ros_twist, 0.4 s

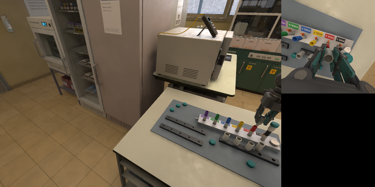R 715 -559 172, 1 -1 -100, -38 -93 0, 22. Base. Camera 138 10 671, 82 11 -56, 13 -99 0

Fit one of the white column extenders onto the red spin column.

twist: {linear: {x: 0.002, y: 0.005, z: -0.003}, angular: {x: -0.04, y: 0.02, z: 0.00}}
gripper: {position: 0.014}
cmd_vel: {linear: {x: 0.000, y: 0.000}, angular: {z: 0.000}}
